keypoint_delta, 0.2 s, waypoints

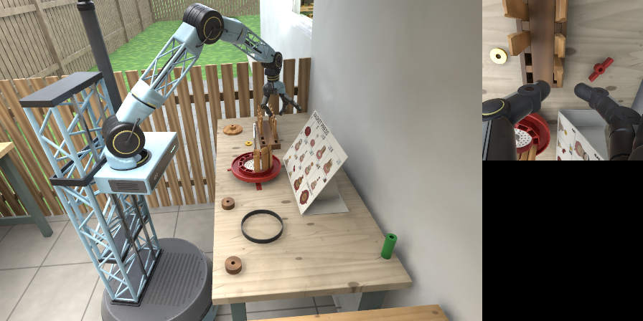R 148 643 1454, 8 100 1, 100 -8 6, 32, tips 0 -29 176, 30 122 159, 0 26 178, -30 125 157. Base. Camera 829, -3 54 84, 100 6 0

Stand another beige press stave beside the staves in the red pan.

R500508500505500501496501500t500503500i500503497m500496500r500500500 B500500500
